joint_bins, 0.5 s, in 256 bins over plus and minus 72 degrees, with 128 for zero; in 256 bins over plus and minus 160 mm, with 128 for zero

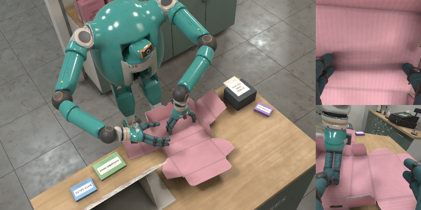R joints 65 54 -50 73 141 -52 -2, 596 -109 147, 22 92 -32, 95 -12 29, 119, tips 0 -68 146, 12 67 146, -12 68 146. L joints 91 29 -79 71 89 -82 -31, 523 28 18, 0 0 -100, 2 100 0, 118, tips 0 68 146, 12 -67 147, -12 -67 147. Torso joints 482. Base. Camera 1451 -442 1459, -59 23 -77, 45 89 -8

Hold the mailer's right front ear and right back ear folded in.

116 116 140 122 126 127 164 240 128 128 128 128 128 128 128 128 128 128 128 128 128 128 128 128 208 128 128 128 128 128 128 128 127 128 127 128 128 128
